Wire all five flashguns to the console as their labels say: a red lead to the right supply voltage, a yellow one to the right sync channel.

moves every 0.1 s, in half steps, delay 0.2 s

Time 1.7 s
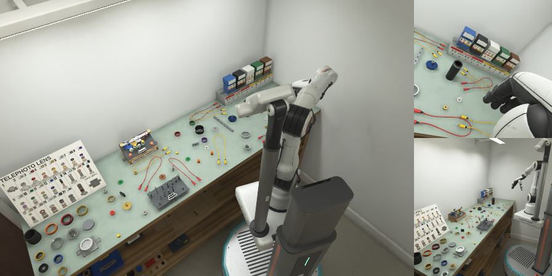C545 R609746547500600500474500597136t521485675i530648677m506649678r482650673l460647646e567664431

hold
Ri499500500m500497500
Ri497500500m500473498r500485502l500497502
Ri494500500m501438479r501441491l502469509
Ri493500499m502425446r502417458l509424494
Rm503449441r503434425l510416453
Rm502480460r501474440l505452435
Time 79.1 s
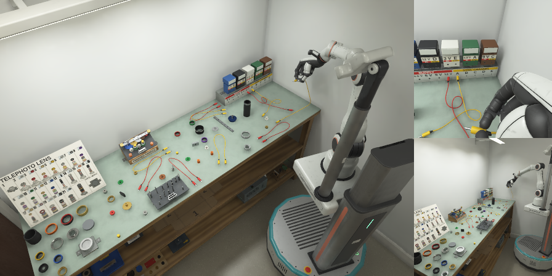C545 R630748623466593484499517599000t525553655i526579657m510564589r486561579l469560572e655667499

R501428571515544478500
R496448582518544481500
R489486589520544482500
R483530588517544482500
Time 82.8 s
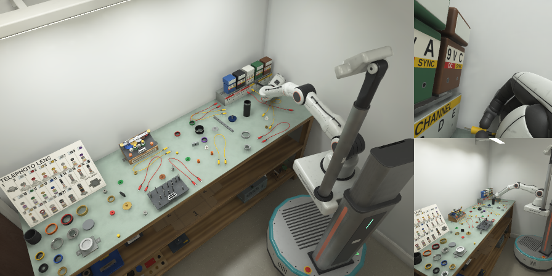C545 R614817702513571569573446542000t525553655i526579657m510564589r486561579l469560572e620741558

R492498510t501508496i502492496
R494498509t500506497i501495497
R496498505
R496496505
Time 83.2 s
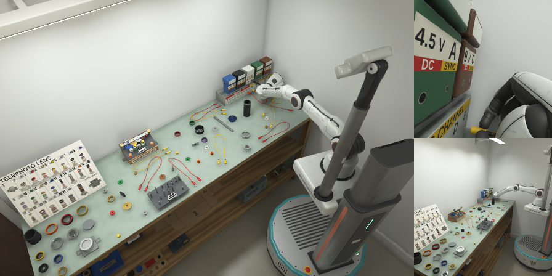C545 R611817705513571569573446542000t525553655i526579657m510564589r486561579l469560572e619747558

R498498504
R497498502
R498496501i501494497
Rt502507497i502493496
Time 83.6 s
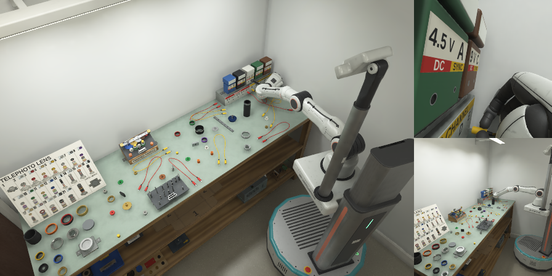C545 R610817707513571570573445542000t524553655i526579657m510564589r486561579l469560572e619749558

Rt502508497i502491496
Rt502509496i502490495
Rt502511495i501489494
R498498501i502488493
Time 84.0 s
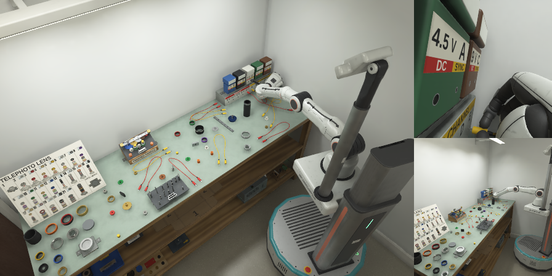C545 R610817707513571570573445542000t524554655i526579657m510564589r486561579l469560572e619749558

R497498502
R495498503
R496498505t503511495
hold
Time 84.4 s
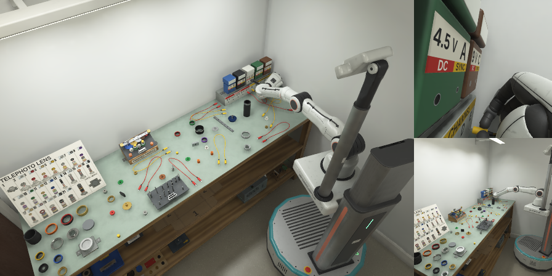C545 R610817707513571570573446542000t523554655i526579657m510564589r486561579l469560572e619751558

R496494501
hold
hold
hold
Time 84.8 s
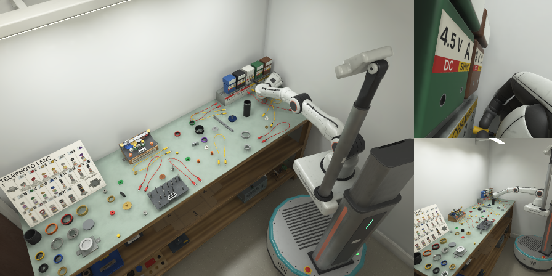C545 R610817708513571570573446542000t523554655i526579657m510564589r486561579l469560572e619752559

R499496498
Rt502508496i501491495
Rt501503499i501497499
Rt500499500i500501500
Rt500498500
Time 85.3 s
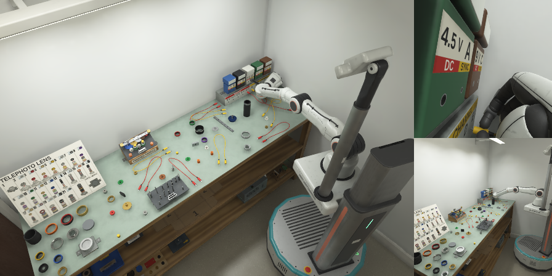C545 R610817708513571570573445542000t523554655i526580657m510564589r486561579l469560572e619752559

Rt500497500i500502500
R502498496t500497500i500503500
hold
Ri500501499m500498506r500498505l501497503
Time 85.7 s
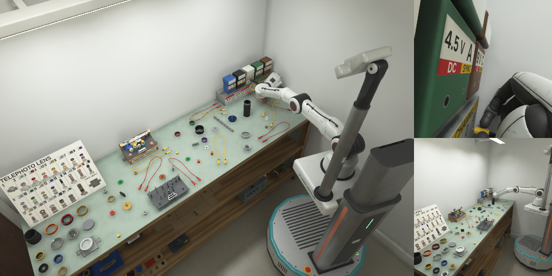C545 R609817708513571570572445542001t523551655i526582658m510564589r486561579l469560572e619752558

R502496496t501500500m500497510l500498504
R506490484501504504500m499497511r500497509l501497508
R510484472502506506500m499500509r500499506l501499505
R514482462503510508500i499500500r500500505
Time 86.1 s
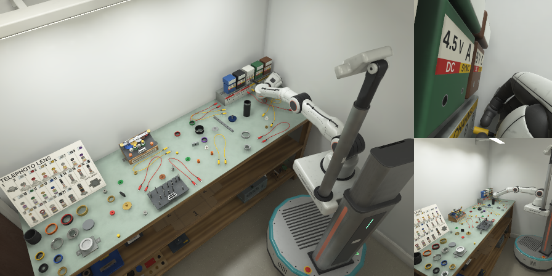C545 R610817707513571570574446541001t524550655i526583657m509561599r486558586l469557577e619749558

R519486459501512509500r500500503l500500502
R513492472500508507500m500500502r500499504l500500502
R508496490l500500502
Rl501500502
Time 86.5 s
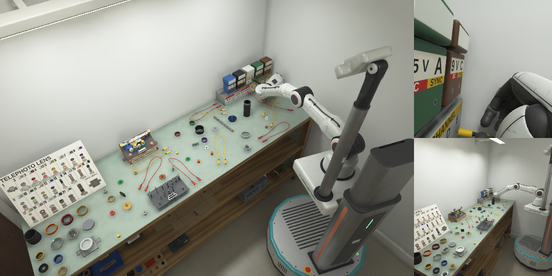C545 R612813700513570570579450535001t524550655i525584657m509561604r486558592l469556582e618738557

Rr500500501l501500502
hold
Rl500499501
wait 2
R502496499i501499500l501500500
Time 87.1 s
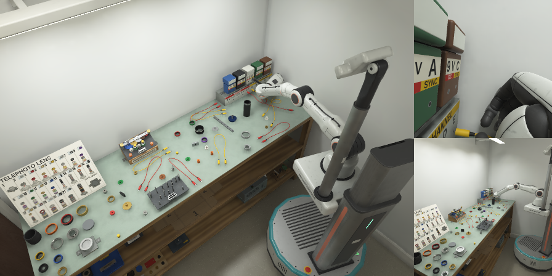C545 R612814700513570570579450535001t524550655i525584657m509561605r486557594l469555585e618738557

R500496500m499501501
hold
Ri499500500m500500501
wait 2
R501504509
R499512517i501499500
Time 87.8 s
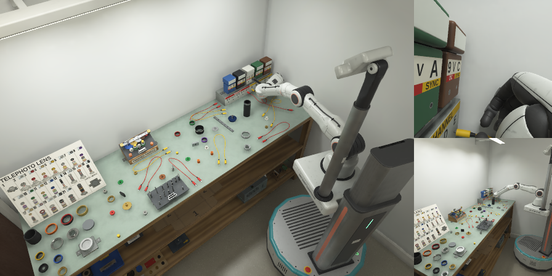C545 R612814700513570570579450535001t524550655i525584657m509561606r486557594l470555584e618739557

R503514515
R505510508
R505506504t500501500
R503504501i499499500
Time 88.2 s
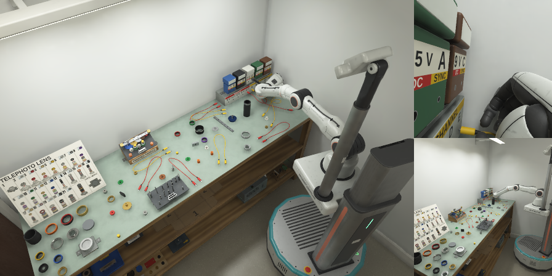C545 R612816703513570570579450535001t524550655i526583657m509561606r486557594l470555584e618746558

hold
R502498499
Rt500502500i500496499
Rt500505500i501494499
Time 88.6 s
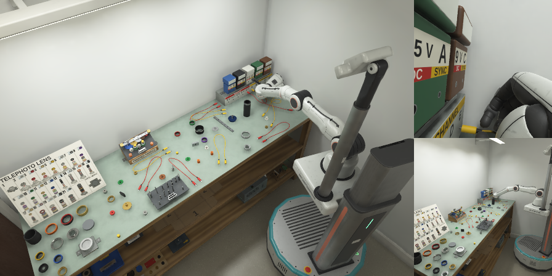C545 R612817704513570570579450535000t524551655i526583657m509561606r486557594l470555584e618747558

hold
Rt500504500i500495500
Rt500503500i500496500
R502498499t500504500i500501500
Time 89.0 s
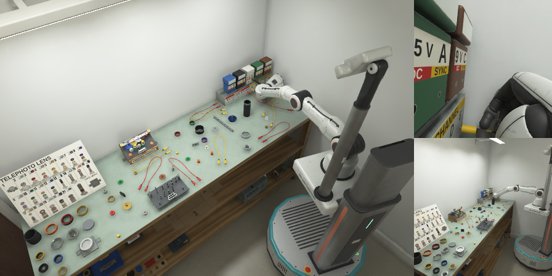C545 R612817704513570570579450535000t524556655i526577657m509561606r486557594l470555584e618747558

R503498501t501505497i501494496m500501499r500500499l500500499
R502498503t502512492i503486491m500500496r500500496l500501497
R501498504t504519488i505478486m500499495l501500496
R495498503t504520488m500500495r500500496l501501496
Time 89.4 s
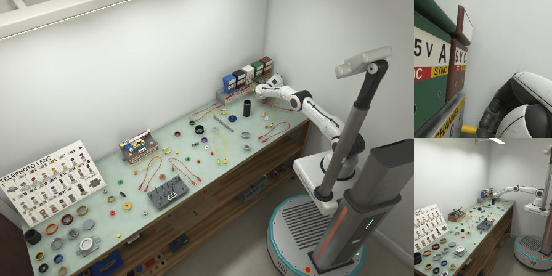C545 R613817704513570570579450535000t524557655i526578657m509562605r486557593l470555584e619748558

R492496503t504520488i505477485m500500495r500500496l501501496
R491494504i505477485m500500496r500500496l501501497
R487494506m500500496r500501496l500501497
R486494507m500500496r500501496l500501497
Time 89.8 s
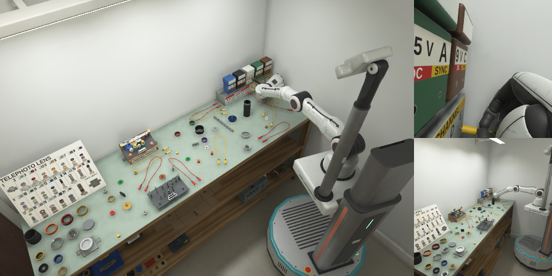C545 R613817704513570570580450535000t524558654i526578657m509561597r486557587l470557578e618749558

R492498503t503518490i504481488m500500496r499501496l500501497
Rm500500496r499501496l500501497
R502496499m500501497
Ri504480488m500502498r500502498l500501498
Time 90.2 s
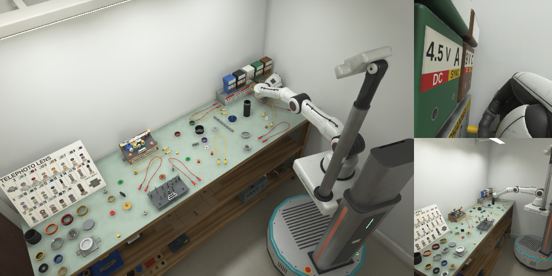C545 R610817706513570570579450535000t524560653i527574656m509561593r486558582l470558574e618752558

Rm500502498l500501499
Rt503519489i504480487r500502499
Rt503515492i504484490m500501497r500501497l500501498
Rt502510494i503488493m500501496r500501497l500501497
R506498494t501505497i502493496r500501497l499501497
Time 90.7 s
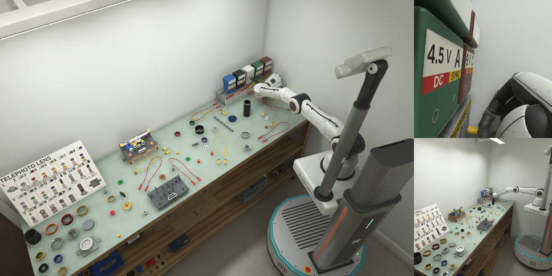C545 R610817706513570570579450535000t524560653i527574656m509564588r486560579l469560572e618752558

R510498489t500500499i498498498m500501496r499501497l499501498
R516498480t499497500i494503500m500501499r499502499l500501500
R522498471m500499505r500500503l502498504
R527496465m500498509r500498506l502497506
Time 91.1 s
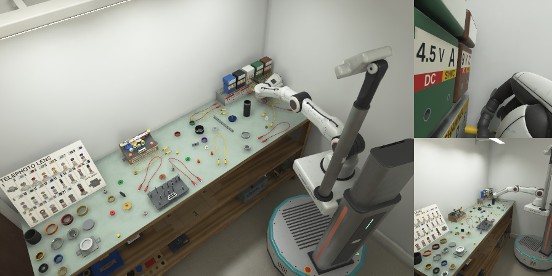C545 R612817703513570570579450535000t524557653i527576656m509565584r486562576l467561569e618747558

R528496462t500501500i501498499m500498509r500498507l502497506
R521498470t501506497i502493496
R512498482t502510495i502490494m500500501r500500501l500500501
R507498493t501507497i501493496m500500496r500501496l500501497
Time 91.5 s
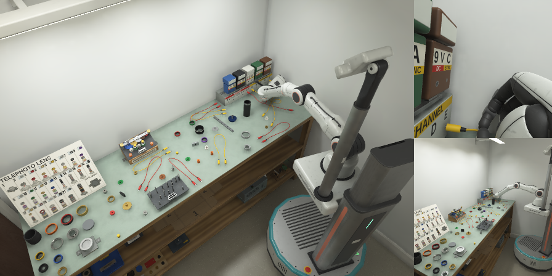C545 R617816696513570570579450535000t524558653i528575655m509563594r486560584l469558575e620734557

Rt500501500i499498499
Rt499497501i498502501m500501496r500501496l500501497
Rm500501500r500500501l501500501
R502494496m500500503r500499502l500499502
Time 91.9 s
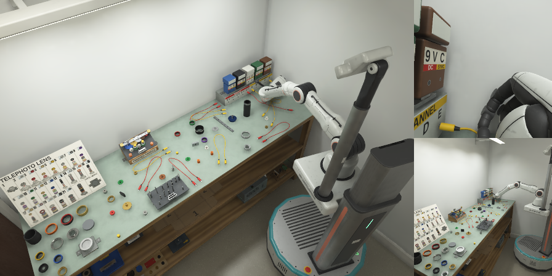C545 R617817696513570570579450535000t524557653i528575656m509563590r486561580l469559572e620733557

R510464486t500497501i500504501m500499506r500500504l501498505
R518430474t500492501i499509501m500498510r500499505l500499505
R524412467t500490501i498511500m500498511r500495507l501498508
R527414468i498508500m500500508r500497508
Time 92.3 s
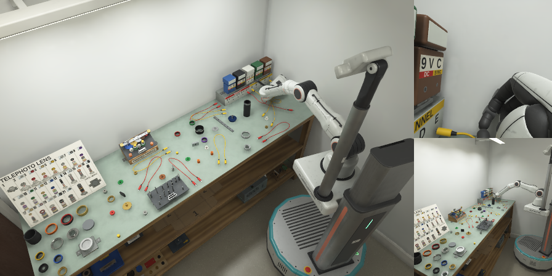C545 R620807692513570570579450535000t524551654i527583657m509562599r486559585l469557578e621725554

R526416471i499503500m500501505r500499507l501498504
R525422472l501500502
R516452480l501500502
R507484493t501501500
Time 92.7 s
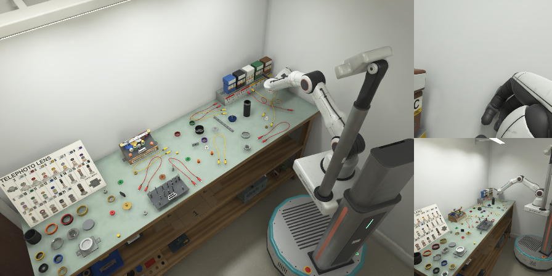C545 R624791686513570570579450535008t524545654i525588657m509562605r486557593l470555583e625707547

hold
hold
B501501500
R501496497 B507507500
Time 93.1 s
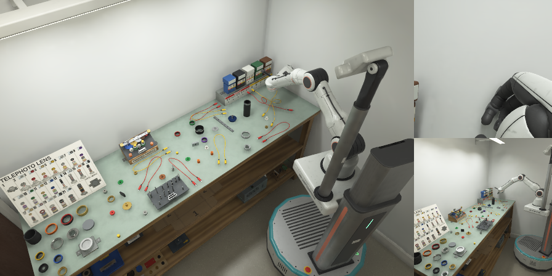C545 R625790685513570570579450535007t525546654i525588657m509562606r486557594l470555585e626705546

B518516500
B525522500
B523520500
B514512500
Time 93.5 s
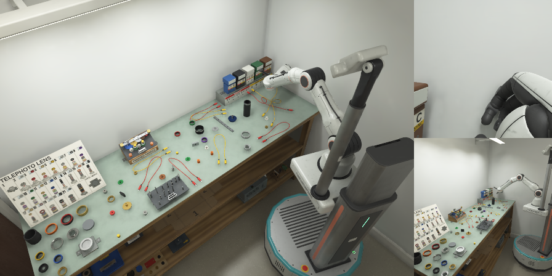C545 R617790690513570570579450536007t525546654i525588657m509562606r486557594l470555585e619705551

hold
hold
hold
hold
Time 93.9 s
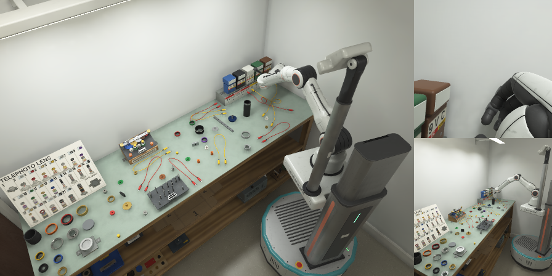C545 R614789692513570570579450535007t525546654i525588657m509562606r486557594l470555585e615705554

hold
hold
Rt500501501
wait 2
R501516504
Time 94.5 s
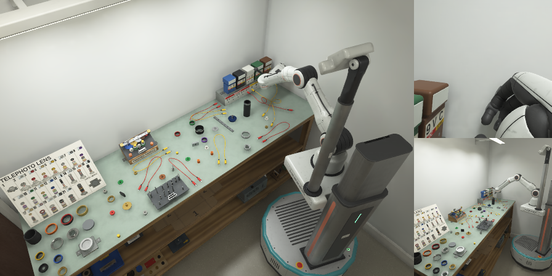C545 R614790693513570570579450535007t525547655i525588657m509562606r486557594l470555585e615705554

R498538511i500501500
R497558517t500503499i500498499m500500498r499500499l500500499
R496566519t500502500i500499500m499500500r499500500l501500500
R497570521t500503500i500497501
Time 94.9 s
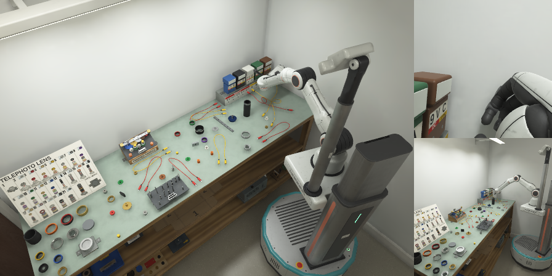C545 R613797695513571570579450535006t525548655i525588656m509562605r486557594l470555584e613711557

R496564519t500502499i500499499m500499500r500501500l501500500
R497552514t501506497i501494497m500500496r500501496l500501497
R499538510t500499500i500500499m500500501r501500500l500501500
R501518504t500502499i500497499m500500499r500500499l500500499
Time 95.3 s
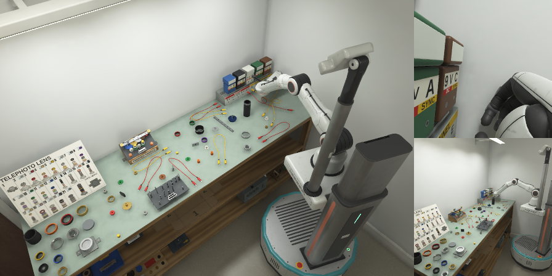C545 R612813700513570570579450535000t525553653i526583655m509562603r486557592l470556583e612724562

Rt499498502i499501502m500500502r500500502l500499502
Rt500501500i500500501r499500500l501500501
Rt500505498i501496498m500500497r500501497l501501497
R500500500t500498500i500500501m500501501r500500501l501500500
